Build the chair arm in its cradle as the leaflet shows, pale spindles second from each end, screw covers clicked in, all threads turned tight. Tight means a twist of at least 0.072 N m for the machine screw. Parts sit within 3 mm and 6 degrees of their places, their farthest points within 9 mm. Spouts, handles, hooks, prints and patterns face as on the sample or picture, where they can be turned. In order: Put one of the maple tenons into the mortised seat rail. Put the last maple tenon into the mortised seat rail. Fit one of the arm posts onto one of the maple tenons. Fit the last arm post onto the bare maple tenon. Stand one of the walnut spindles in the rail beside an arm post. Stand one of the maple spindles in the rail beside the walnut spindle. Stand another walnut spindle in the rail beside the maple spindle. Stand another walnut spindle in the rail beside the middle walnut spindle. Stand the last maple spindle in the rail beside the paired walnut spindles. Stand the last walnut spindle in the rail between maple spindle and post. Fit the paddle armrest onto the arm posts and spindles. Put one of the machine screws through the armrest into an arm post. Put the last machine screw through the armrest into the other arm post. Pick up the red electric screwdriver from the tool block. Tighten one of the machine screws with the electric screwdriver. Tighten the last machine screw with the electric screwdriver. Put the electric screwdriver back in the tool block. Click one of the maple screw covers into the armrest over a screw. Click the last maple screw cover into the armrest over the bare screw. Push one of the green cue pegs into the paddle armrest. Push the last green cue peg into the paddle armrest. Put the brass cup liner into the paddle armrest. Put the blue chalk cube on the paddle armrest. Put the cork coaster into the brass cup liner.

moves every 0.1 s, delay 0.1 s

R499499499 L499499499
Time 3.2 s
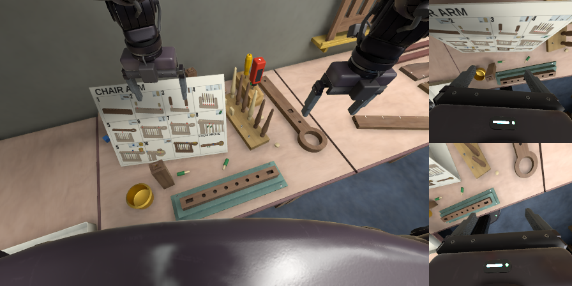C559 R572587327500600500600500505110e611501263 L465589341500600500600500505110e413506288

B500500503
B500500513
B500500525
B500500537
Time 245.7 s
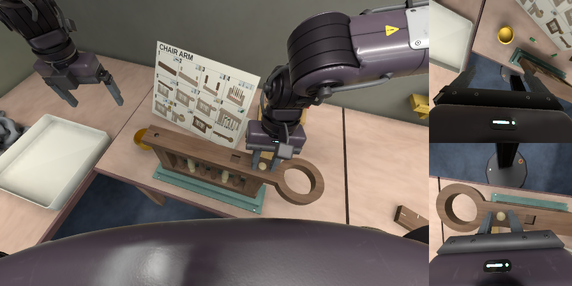C559 R531604296497597476400500510034e601512290 L423589335500600500600500505110e391508269

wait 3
R500496499501500500500
R500490499502500500500
R499489500505500499500
R498494501508500499500
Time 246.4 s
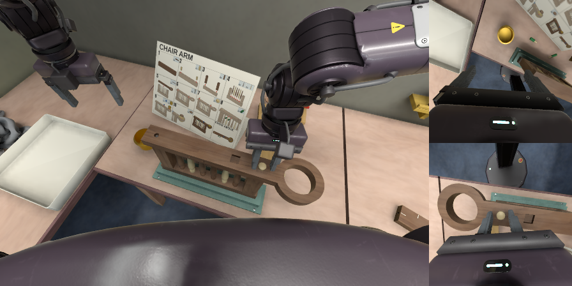C559 R531602296498597478400500510034e601511289 L423589335500600500600500505110e391508268

R498498501509500499500
R499499501507500499500
R500499501505500500500
hold
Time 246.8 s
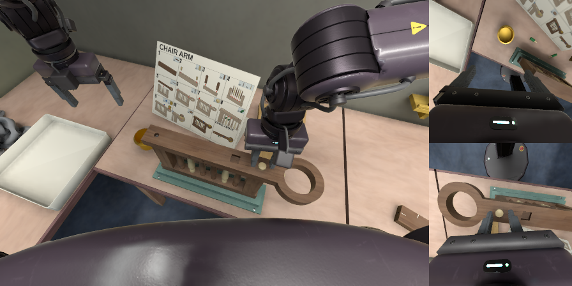C559 R530601297499599489400500510034e601509288 L423589335500600500600500505110e391508269

hold
R501500499500500500466
hold
hold
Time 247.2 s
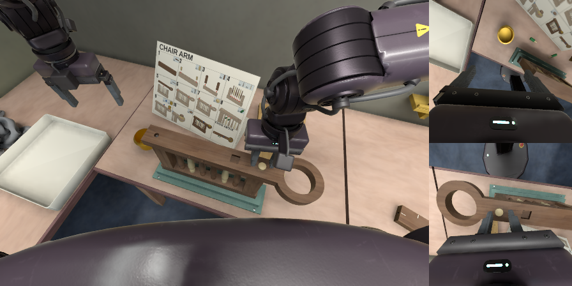C559 R530601297499600491400500510034e601509287 L423589335500600500600500505110e391508269

hold
hold
hold
hold
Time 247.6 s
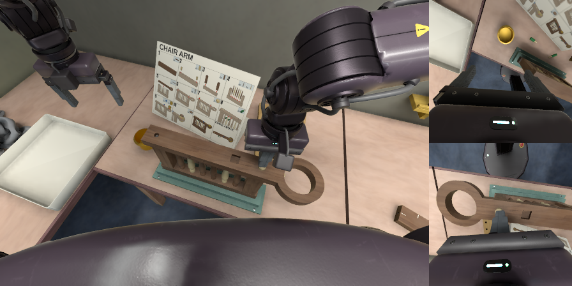C559 R530601297499600491400500510000e601509288 L423589335500600500600500505110e391508269

hold
R500500498
R500504498
R501508499
R501510499
R500510499
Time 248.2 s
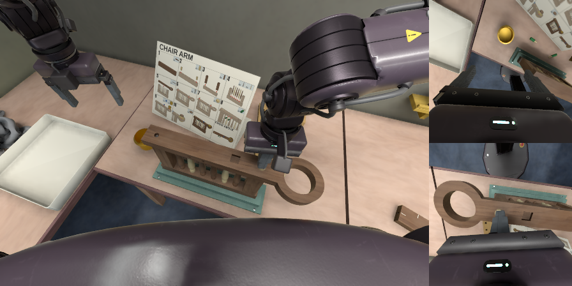C559 R530603297499600491400500510000e601509289 L423589335500600500600500505110e391508269

R501509498
hold
R501509498
hold
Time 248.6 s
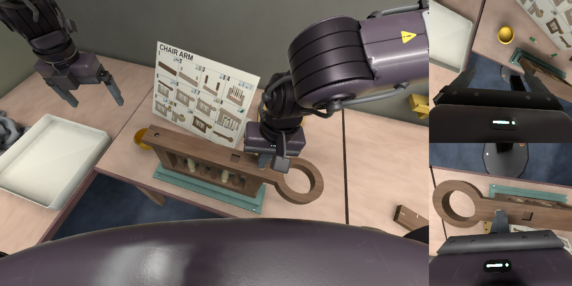C559 R530603298499600492400500510000e600510290 L423589335500600500600500505110e391508270

R501510498
R501514498
R501518498
R501519498
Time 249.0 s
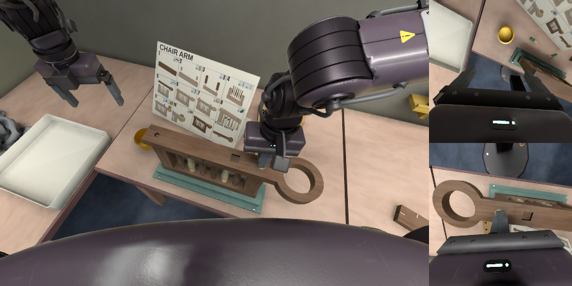C559 R530603298499600492401500510000e600510290 L423589336500600500600500505110e391509270

R501518498
R501501502500500500510
R501501501500500500505 L501500501
R500501500
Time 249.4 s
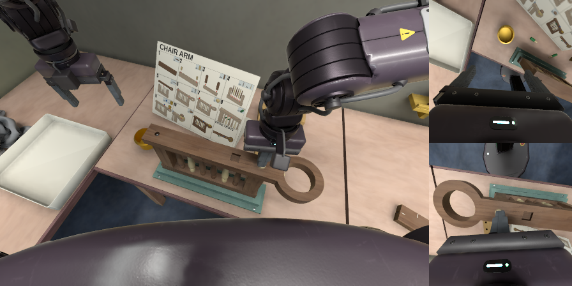C559 R530603299500600492401500510000e600510290 L423590336500600500600500505110e391508270

R501501496
hold
hold
R501500496500500501500
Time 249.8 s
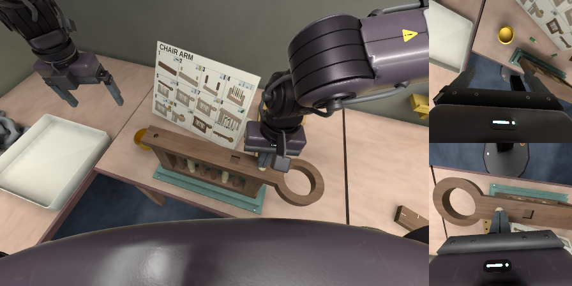C559 R530603298499600492401500510000e600510289 L423589335500600500600500505110e391508269

R502498494
R502498495
hold
hold
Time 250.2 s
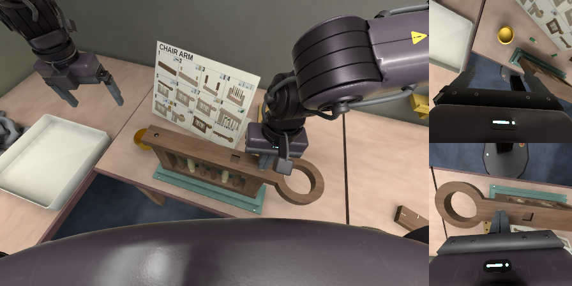C559 R531603296499600492401500510000e601510288 L423589335500600500600500505110e391508269

hold
hold
hold
R500500499500500500540
R500500498500500500540
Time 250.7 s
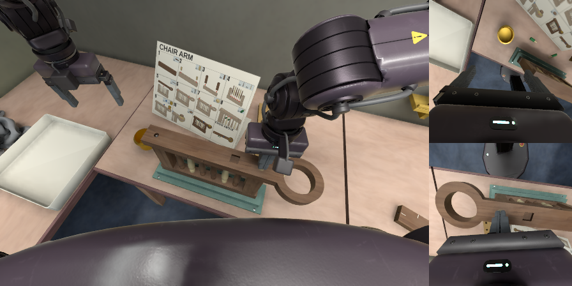C559 R531602297499600492401500510000e601510288 L423589335500600500600500505110e391508269

R501500498500500500540
R501500499500500500540
R501499499500500500534
hold
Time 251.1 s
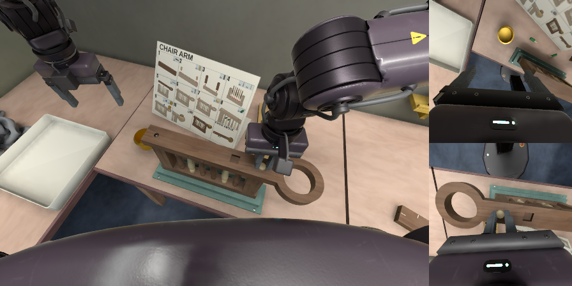C559 R531603297499600492401500510024e601510288 L423589335500600500600500505110e391508269

hold
R500500499
R501495502
R504485508498499500500
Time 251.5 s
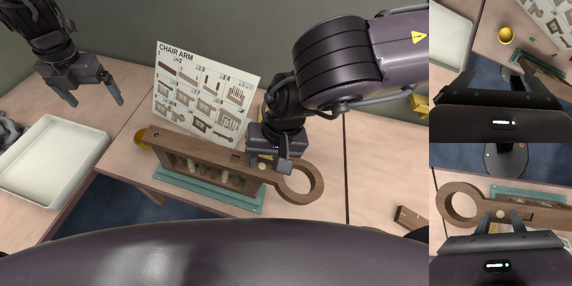C559 R531602297499600492401500510044e601510288 L423589335500600500600500505110e391508269

R512486516497500500500
R524500525496502501500
R534516528496503501500e513512496
R538528524496505500500
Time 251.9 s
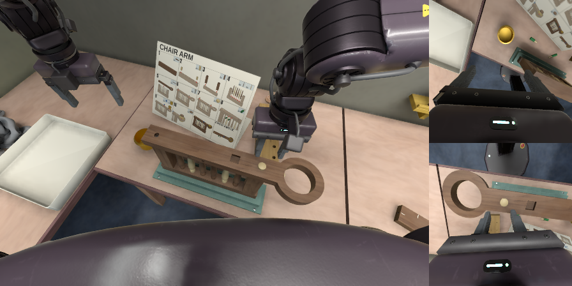C559 R536599304499599487401500511044e605511286 L423589335500600500600500505110e391508269

R537535518497506500500
R534539512498506500500
R531542508498506501500
R528545505498507501500
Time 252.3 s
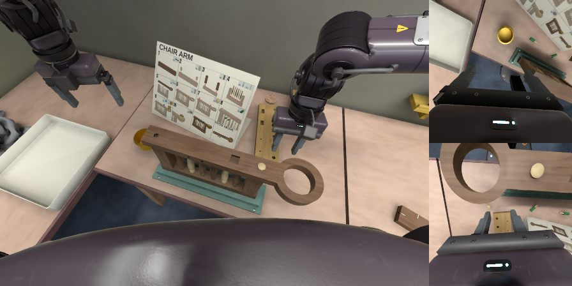C559 R551614313497598482402500519044e611520284 L423589335500600500600500505110e391508268

R525548503498507500500e508529504
R521549503498506500500e508536505
R518550503499505500500e507538504
R516551502499505500500e503534505
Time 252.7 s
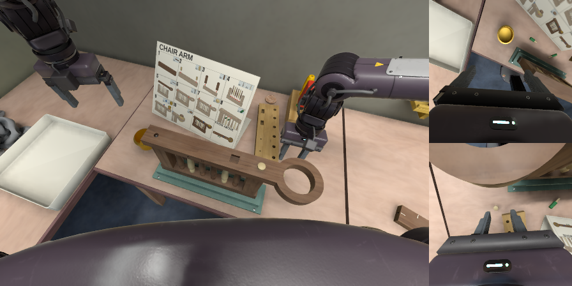C559 R563635316493597478404500529044e616533285 L423589335500600500600500505110e391508269

R513546501499504501500e500529505
R509536500500503501500e497520505
R505523500500502500500e496512506
R502510500
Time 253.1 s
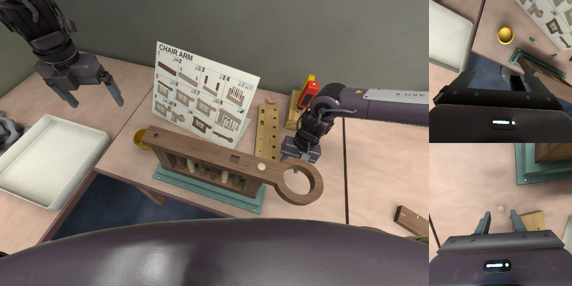C559 R568656316491597477406500534044e616546287 L423590335500600500600500505110e390509268

hold
hold
hold
hold
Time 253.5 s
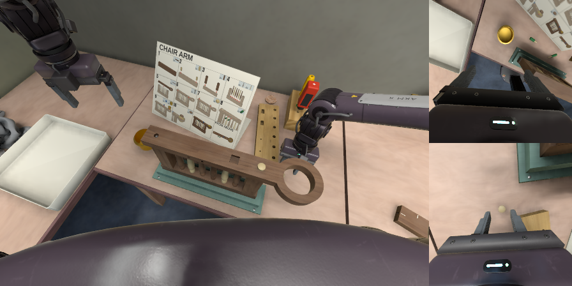C559 R569658317491597477406500535044e616547288 L423590335500600500600500505110e391509268

hold
hold
R499499499
hold
R499499499
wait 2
R498510497
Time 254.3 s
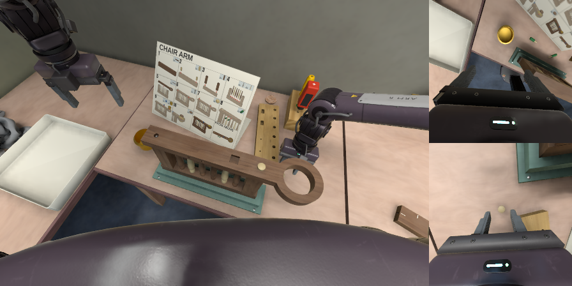C559 R569658317491597477406500535044e615547288 L423590335500600500600500505110e391509269

R496521495501500500500
R496523494
R497519494e496516504
R499511496e499512500
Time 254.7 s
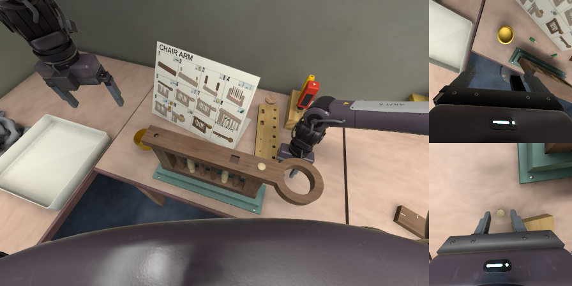C559 R567665315491597477406500535044e614551289 L423590335500600500600500505110e390509269

Re499506501
hold
hold
R499499499500500500460
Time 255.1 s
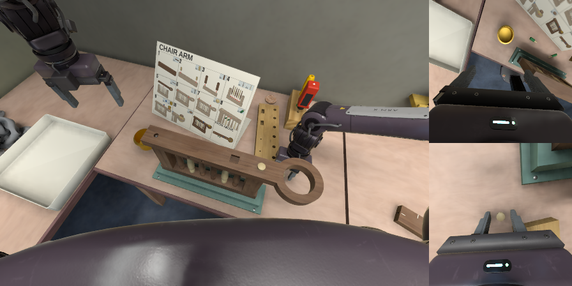C559 R567668315491597477406500535044e614554289 L423589335500600500600500505110e390508268

R499500499500500500460
R500500499500500500460
hold
hold
hold
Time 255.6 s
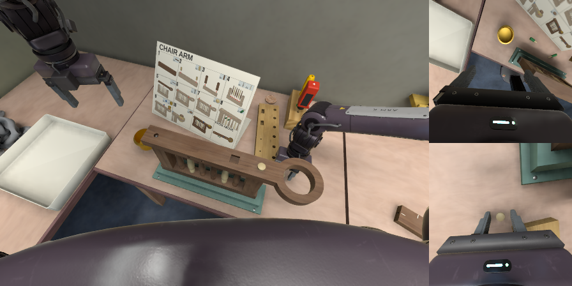C559 R567668314491597477406500535044e614554289 L423589335500600500600500505110e391508268

hold
hold
R500499499500500500467
hold
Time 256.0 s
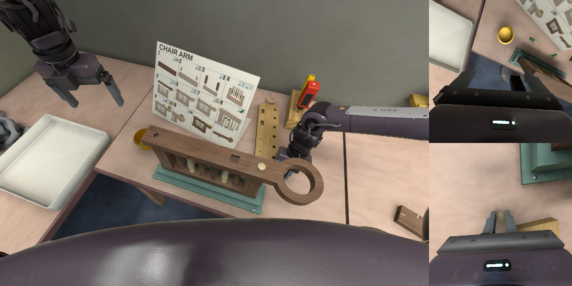C559 R567668314491597477406500535019e614554289 L423589335500600500600500505110e391508268

R500497499
R498486500500501500500
R494474501500502500500
R483466503501505500500
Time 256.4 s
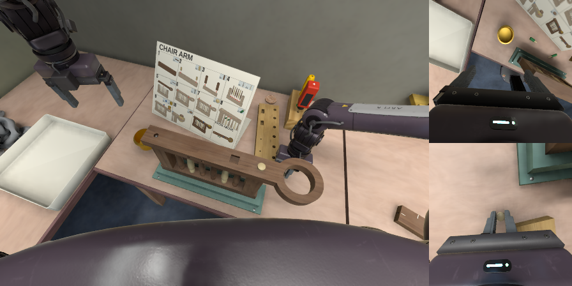C559 R566664315491597477407500536018e615553288 L423589335500600500600500505110e390508268

R472462506501509499500
R466461508501510499500
R463462508500510499500
R462464506500511500500e485487515
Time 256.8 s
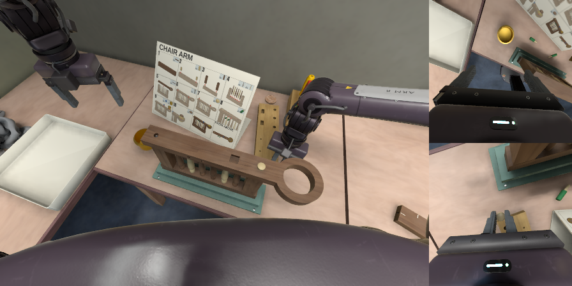C559 R554648318489597480412500548018e614548289 L423589335500600500600500505110e391508269

R462465506500511500500
R461465506500511500500
R461465505500511500500e479484517
R460466505501510500500e475477517
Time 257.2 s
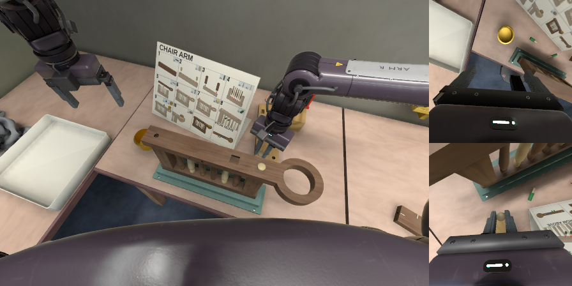C559 R537632321486598483422500562018e608543296 L423590335500600500600500505110e391509269

R459467504500510500500
R458468503500511500500e474482515
R458470503500511501500e471478513
R457471503500511501500
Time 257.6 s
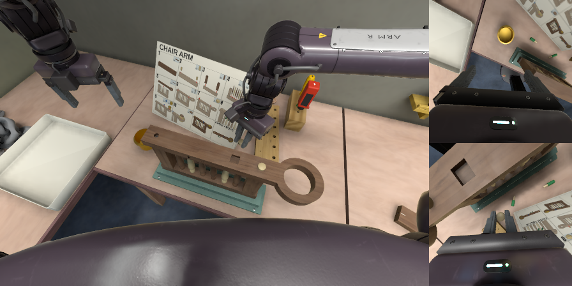C559 R518617323484598486433500574018e597533302 L423590335500600500600500505110e391508268

R456472502499512501500
R455473501500512501500e466489511
R455475501500512501500e463480507
R454476500500512501500e462482506
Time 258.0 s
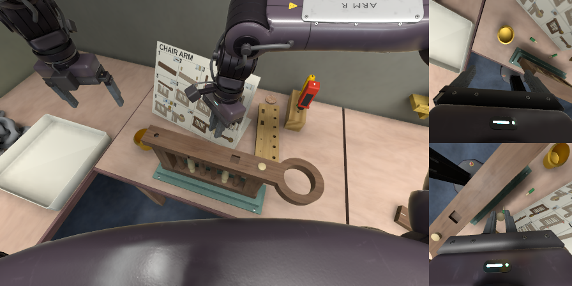C559 R498605324481597488447500585018e583526307 L423589335500600500600500505110e391508268

R453478499500512501500e461490506
R453481498500513501500
R452483497500513501500
R452490494500514501500
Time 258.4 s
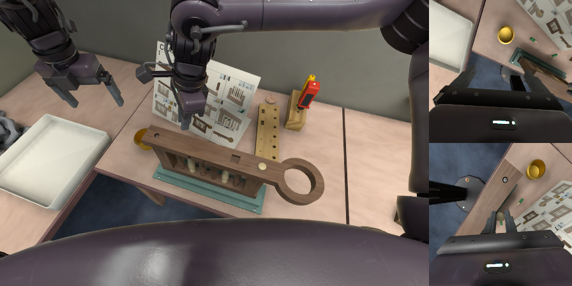C559 R477596324478597492464500593018e566521310 L423589335500600500600500505110e391508268

R455499491500515501500
R468509491500511501500
R483514494500507501500
R495510497
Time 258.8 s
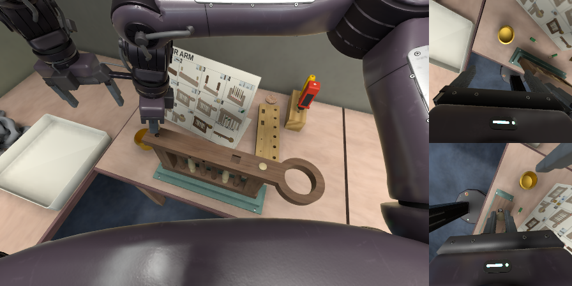C559 R460598321477597496482500598018e551522310 L424590335500600500600500505110e392508269

R501503498
hold
hold
hold
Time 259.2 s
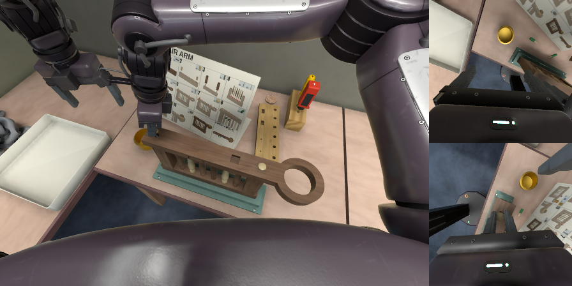C559 R459599321476597496484500599018e549524311 L424589335500600500600500505110e391508268

hold
hold
R503500499
hold
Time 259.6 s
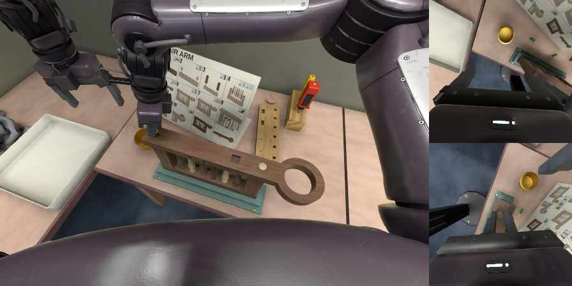C559 R459599321476597496484500599018e549524311 L424589335500600500600500505110e391508268

R502499499
hold
hold
hold
R501507499
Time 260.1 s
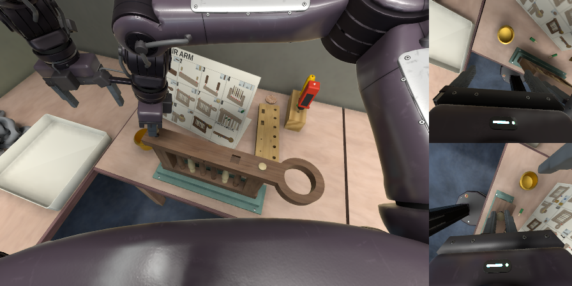C559 R459599321476597496484500599018e549524311 L423589335500600500600500505110e391508268

R501514498
R501515498e496505501
R501511499501500500500
R501506499
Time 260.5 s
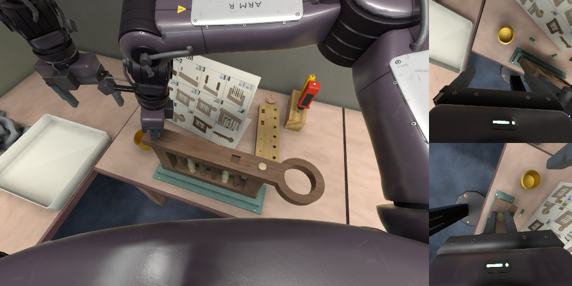C559 R459605320476597496484500599018e549526311 L423589335500600500600500505110e391508268

hold
hold
hold
R501502499
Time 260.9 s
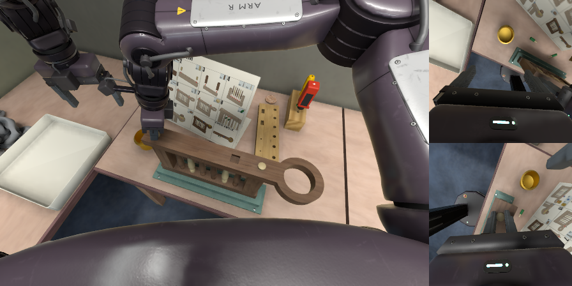C559 R459605321476597497484499599018e548526312 L423589335500600500600500505110e391508269

R501500499
hold
R501499499
hold
hold
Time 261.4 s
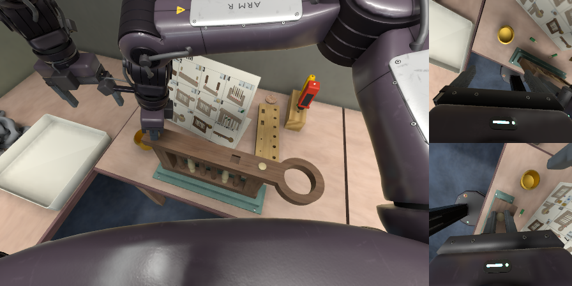C559 R459605321476597496484500599018e548526311 L423589335500600500600500505110e391508269

R501499499500500500516
hold
hold
hold
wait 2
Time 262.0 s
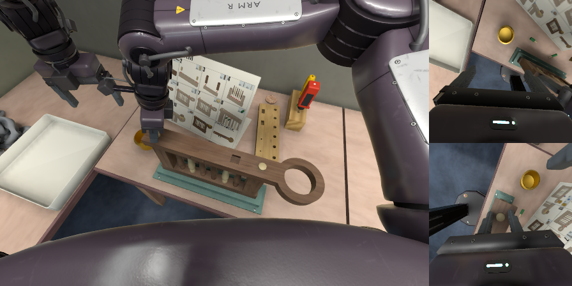C559 R459604321476597496484500599034e548526311 L424589335500600500600500505110e391508268

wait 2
R502496499
R502489499501500499500
R502488499501500496500
R502493500501500492500
R503497501501500490500e473484489
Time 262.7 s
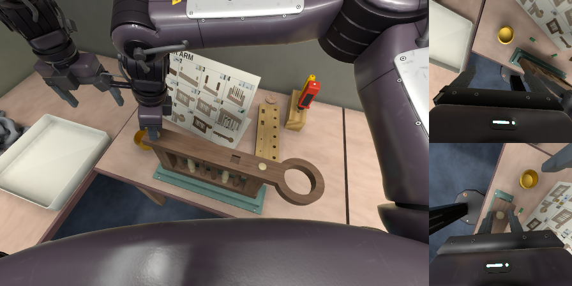C559 R459601321479598497484500599034e547523310 L423589335500600500600500505110e391508268

R503499501501500491500
R502499500501500495500e485491492
hold
R503499499
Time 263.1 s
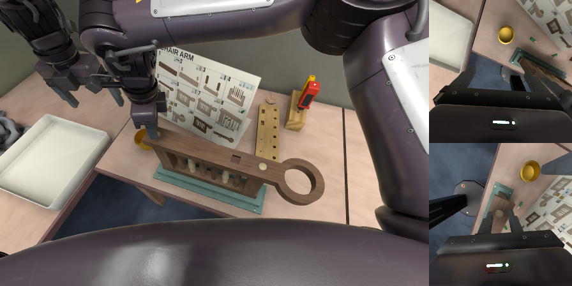C559 R460601322491600498484500599034e539518306 L424590335500600500600500505110e392508269

hold
hold
R500500499500500500466
hold
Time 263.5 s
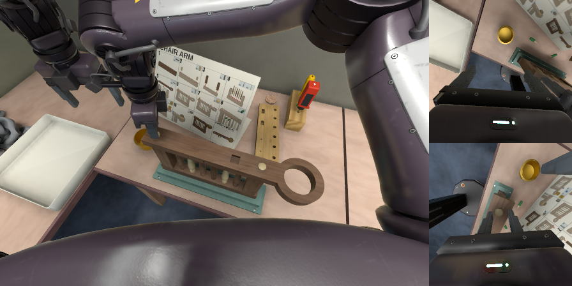C559 R460601322491600498484500599034e538517306 L424589335500600500600500505110e391508268

R501499498
hold
hold
hold
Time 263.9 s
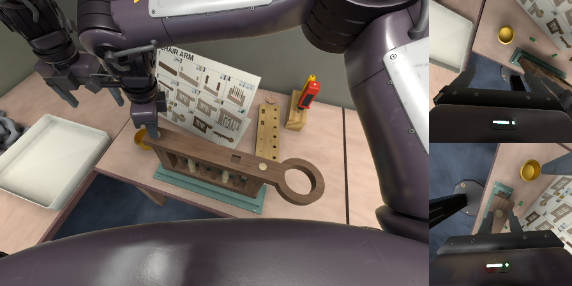C559 R460601322491600498484500599026e538518306 L424590335500600500600500505110e392508269

hold
hold
hold
hold
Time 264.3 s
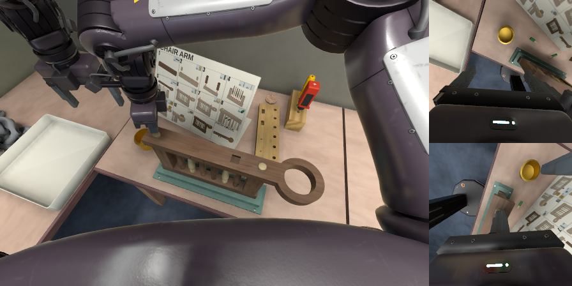C559 R460601322491600498484500599000e538518306 L424590335500600500600500505110e391508269

R502502499
R502507499
R501510499
R501510499
R501509499
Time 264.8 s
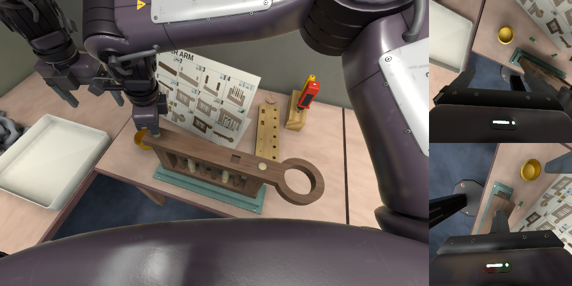C559 R460603322491600498484500599000e538519306 L424590335500600500600500505110e391508269

hold
R501509499500500499500
hold
hold
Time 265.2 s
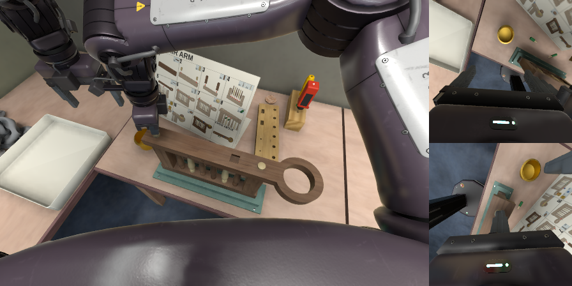C559 R459603322491600499484500599000e537519307 L423590335500600500600500505110e391509269

R501514499
R501519499
hold
hold
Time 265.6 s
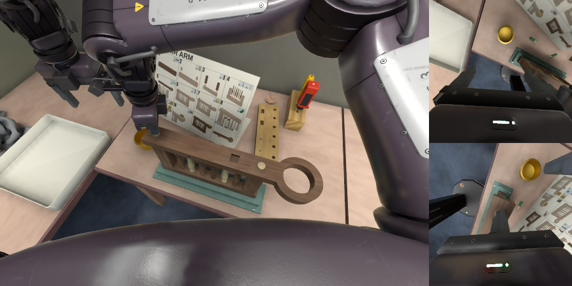C559 R459603323491600499484499599000e536520308 L423589335500600500600500505110e391509270

R501514499
R501509499
hold
R501508498
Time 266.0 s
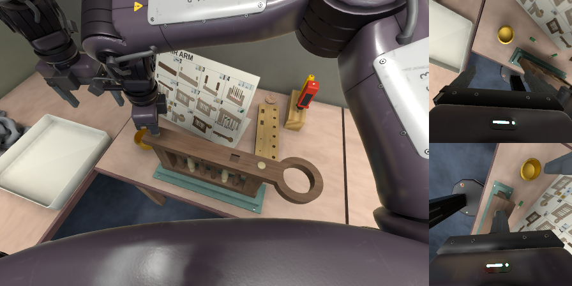C559 R459603323492600499484500599000e536519307 L423590336500600500600500505110e391509270

hold
hold
R501503499
R501498499
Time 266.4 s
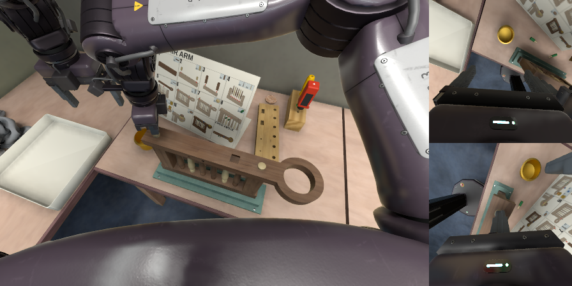C559 R460603322492600499484500599000e537519307 L423589335500600500600500505110e391508269

R501497499
hold
R502498498
hold
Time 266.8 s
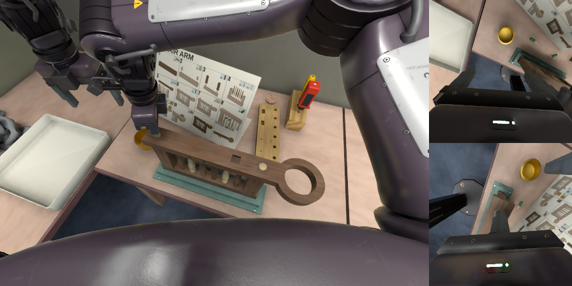C559 R460603322492600498484500599000e538519306 L424589335500600500600500505110e392508268

hold
hold
R501500499500500500510 L501500499500500500460
R501500499500500500506 L501500499500500500460
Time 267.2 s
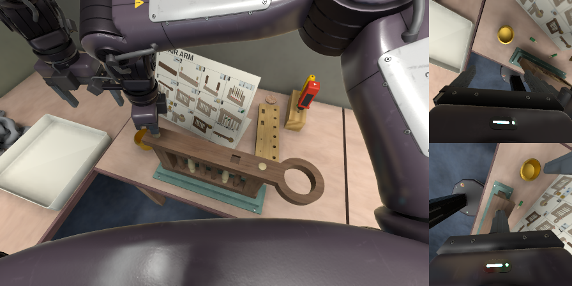C559 R460602322492600499484500599000e538519306 L424589335500600500600500505110e391508269

L501499499500500500460
R502499498
L501499498500500500460
L501500498500500500460
